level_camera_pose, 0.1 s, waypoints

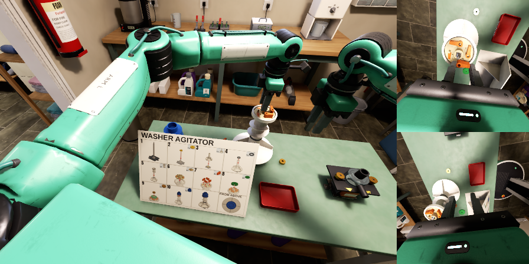R 349 357 365, 0 100 0, -13 0 -99, 37. L 244 393 509, 0 100 0, -14 0 -99, 33. Base. Camera 699, 0 73 68, 100 0 0
R587589341500600500487500401037 L561598377500600500486500401033 B500500500

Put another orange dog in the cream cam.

R587589341500600500488500401037 L561599377500600500486500401031
